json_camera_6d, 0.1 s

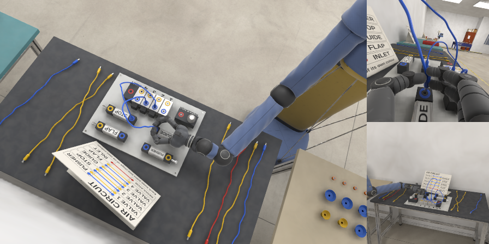R -142 19 1206, -90 -37 21, 42 -87 25, 1, tips 0 -14 158, 15 5 161, -15 13 160. Base. Camera 1251, 10 -32 -94
{"arm": {"position": [-0.142, 0.019, 1.206], "rotation": [-0.090, -0.316, -0.944, 0.418, -0.873, 0.252], "gripper": 0.001, "thumb": [0.000, -0.014, 0.158], "index": [0.015, 0.005, 0.161], "middle": [-0.015, 0.013, 0.160]}, "base": [0.000, 0.000, 0.000]}

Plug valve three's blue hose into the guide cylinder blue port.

{"arm": {"position": [-0.143, 0.021, 1.212], "rotation": [-0.102, -0.310, -0.945, 0.418, -0.876, 0.242], "gripper": 0.000, "thumb": [0.000, 0.001, 0.147], "index": [0.015, -0.009, 0.151], "middle": [-0.015, -0.001, 0.152]}, "base": [0.000, 0.000, 0.000]}
